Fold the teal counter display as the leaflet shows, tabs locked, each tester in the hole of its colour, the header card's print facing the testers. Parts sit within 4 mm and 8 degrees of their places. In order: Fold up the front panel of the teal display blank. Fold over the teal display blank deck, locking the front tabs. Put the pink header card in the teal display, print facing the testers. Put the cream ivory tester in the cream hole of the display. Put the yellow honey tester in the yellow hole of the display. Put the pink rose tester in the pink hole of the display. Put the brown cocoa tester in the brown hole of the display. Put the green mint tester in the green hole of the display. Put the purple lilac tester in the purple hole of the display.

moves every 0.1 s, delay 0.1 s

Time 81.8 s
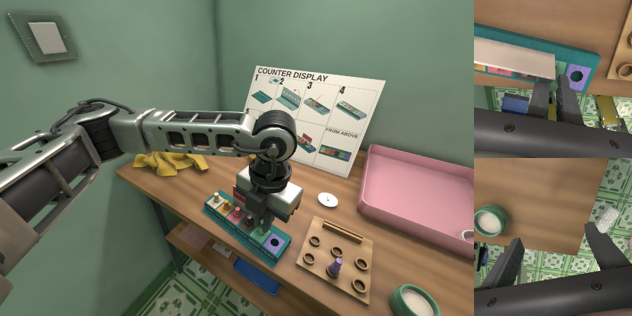C537 R602573268499600500598501482076e628532202 L514589309500600500576500435010e442538319

L500506500
L500506500
L500505500
L500504500
hold
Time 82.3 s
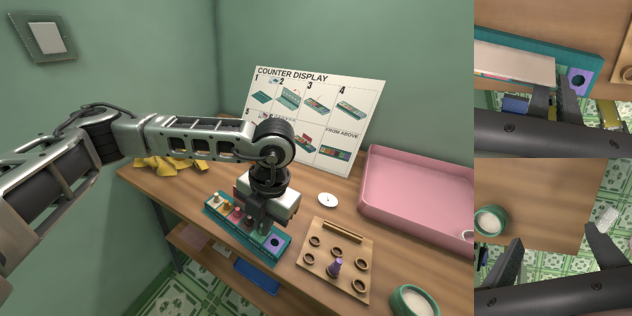C537 R602573268499600500598501482076e628532202 L514592309500600500576500435010e442540319

hold
hold
L500500500500500500510
L500500500500500500509
hold
hold
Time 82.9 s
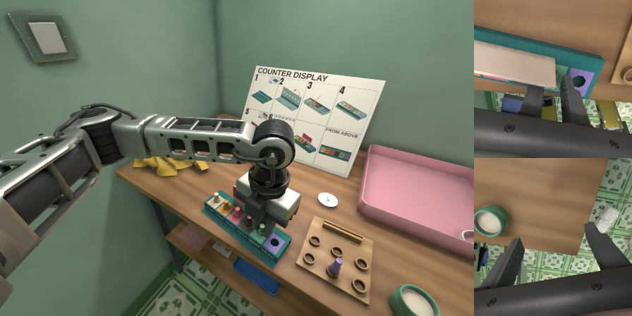C537 R602573268499600500598501482076e628532202 L514593309500600500576500435020e442540319

L500496500
L500489500
L503481495
L508476487
L518479480
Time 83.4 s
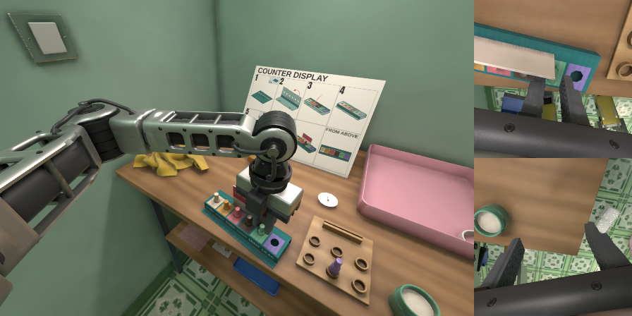C537 R602573268499600500598501482076e628532202 L514588308500600500576500435019e443537319

L529490477500498500500
L537498477500495500504
L542500480500494500500
L542501482500494500503
L540502483500493500500
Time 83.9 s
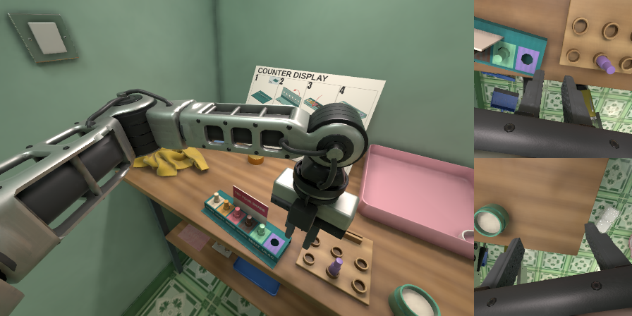C537 R602573268499600500598501482076e628532202 L531582297500600500580500440023e462534317

L533504486500495499500
L522506491500498499500
L512506496
hold
hold
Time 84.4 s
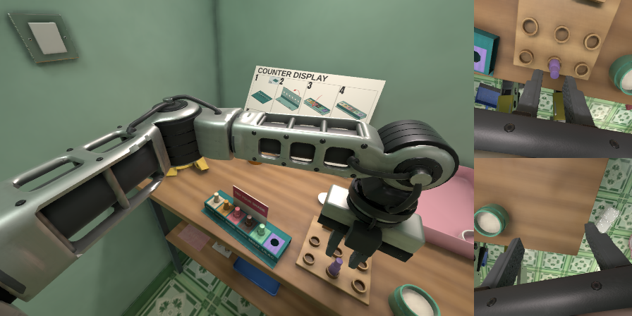C537 R602573268499600500598501482076e628532202 L546585291500600500584500446026e478535313

hold
L500500500
L500501500
L499505500
L499511500500500500496
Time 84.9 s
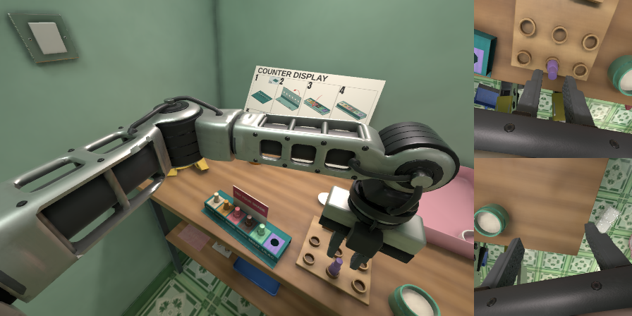C537 R602573268499600500598501482076e628532202 L546585291500600500584500446026e478535313

L500514500
L500513499500500500496
L500509499
L500504500
hold
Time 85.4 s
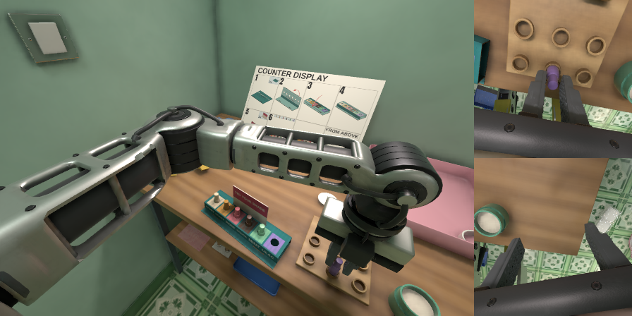C537 R602573268499600500598501482076e628532202 L546591290500600500584500446018e477538313

L500500500500500500482
hold
hold
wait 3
L500492500
L499482501
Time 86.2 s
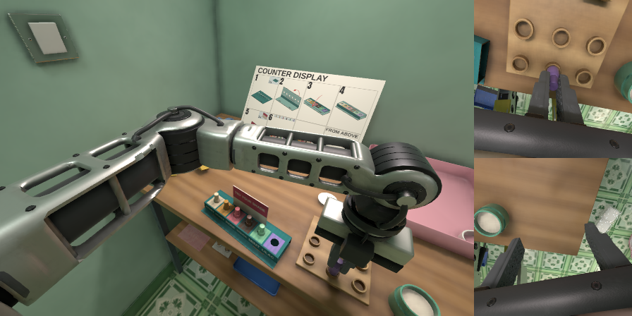C537 R602573268499600500598501482076e628532202 L546591290500600500584500446010e477538313

L494470503
L488463506
L475471513500503500500
L463485519500507501500
L457496522500508501500
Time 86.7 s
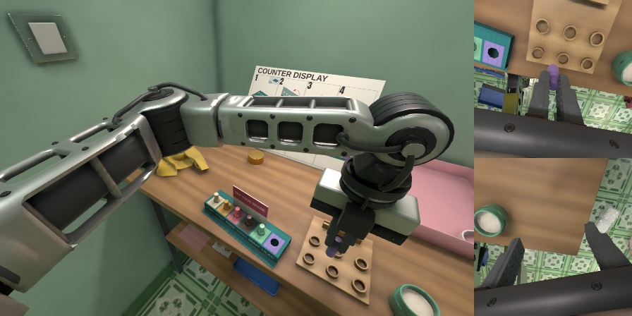C537 R602573268499600500598501482076e628532203 L540577294501600500583500444010e471531315

L459503521500507500500
L469513516499505500500
L480521510499503501500
L490522505
L496518502
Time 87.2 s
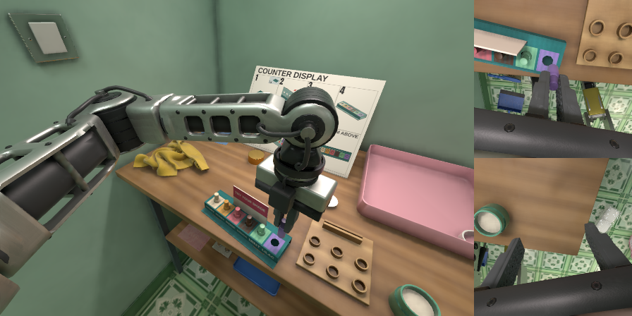C537 R602573268499600500598501482076e628532202 L521581303500600499576500435010e451534319

L499511501
hold
hold
hold
L500501500
L500503500
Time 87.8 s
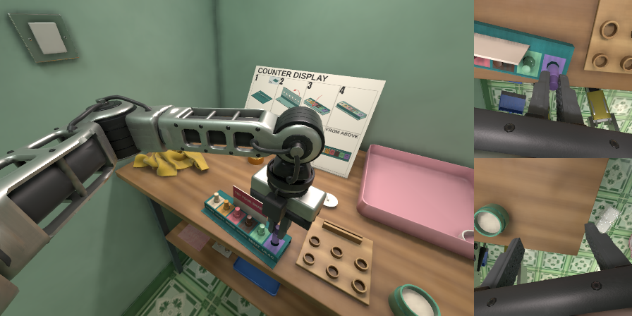C537 R602573268499600500598501482076e628532202 L520586304500600500576500435010e450537319

L500504500
L500505500
L500505500
L500505499
L500506499
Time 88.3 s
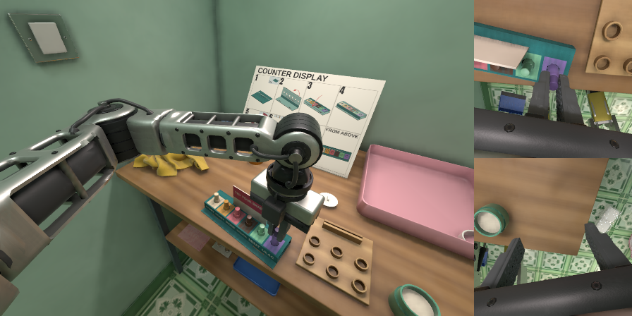C537 R602573268499600500598501482076e628532202 L520588304500600500576500435010e450538319

L500506500
L500505501
L500505500
L500506500
L500506500
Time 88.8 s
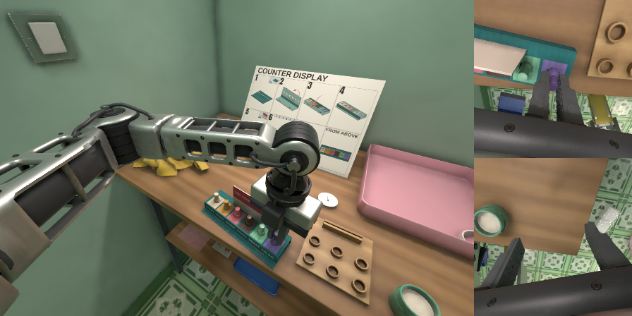C537 R602573268499600500598501482076e628532202 L520591304500600500576500435010e450540319

L500504500
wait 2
L500500500
hold
L500500500500500500510
L500500500500500500509
hold
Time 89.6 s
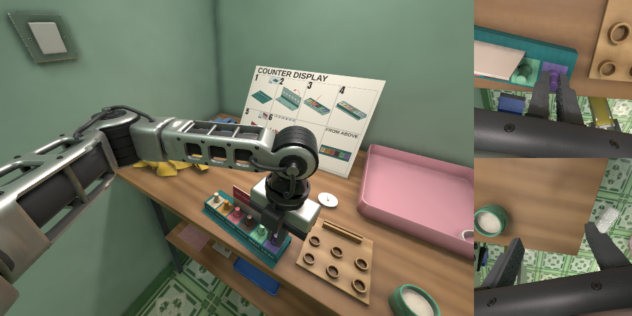C537 R602573268499600500598501482076e628532202 L520593304500600500576500435018e450541319

hold
L500495500
L500486500
L500473500
L499461500
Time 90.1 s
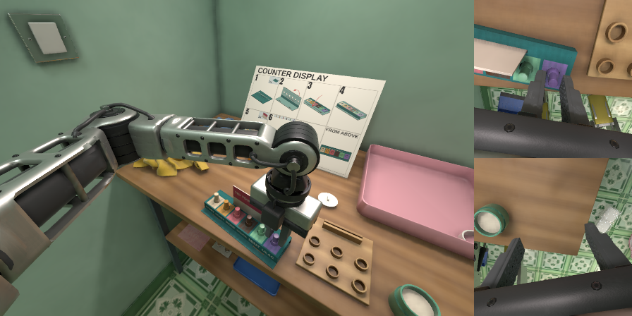C537 R602573268499600500598501482076e628532202 L520590304500600500576500435019e450539319

L493454498
L482455496e485472499
L471462494e473471497
L463471492e465478495
L464479493e465486494
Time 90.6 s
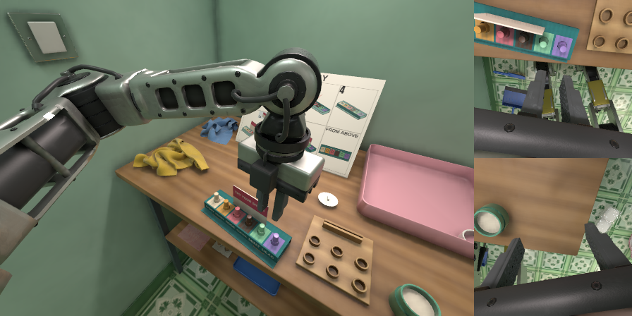C537 R602572268499600500598501482076e628532202 L513567302500600500576500435019e443525318

L472486495e471486493
L483493497e482487494
L494498498
hold
L500500500
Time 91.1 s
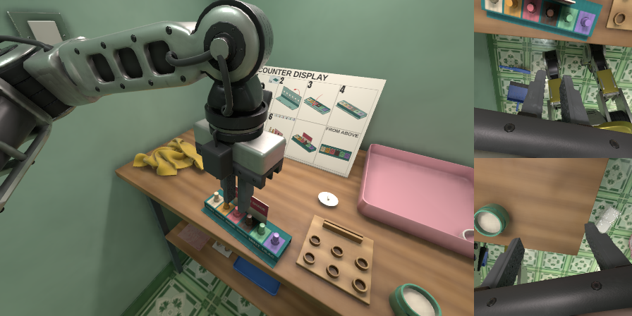C537 R602572268499600500598501482076e628532203 L500560299500600500576500435019e431518315

hold
hold
hold
hold
hold
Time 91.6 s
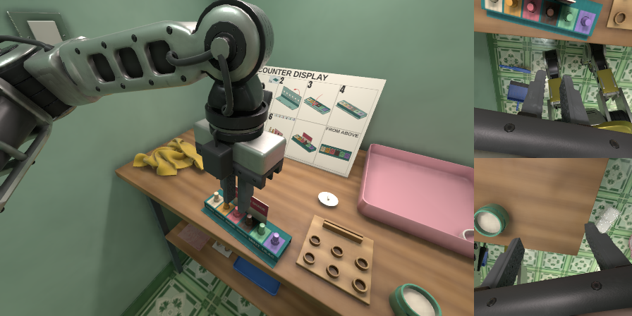C537 R602572268499600500598501482076e628532203 L500560299500600500576500435019e431518315

hold
hold
hold
hold
hold
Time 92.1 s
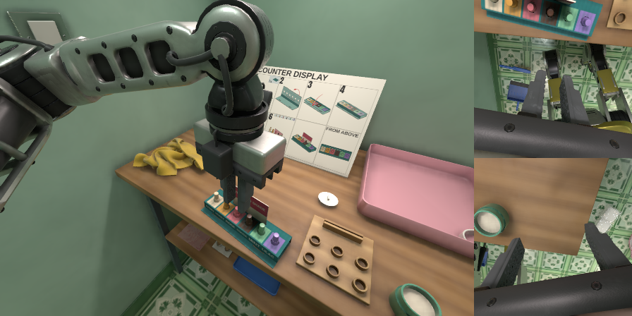C537 R602572268499600500598501482076e628532203 L500560299500600500576500435019e431518315

done
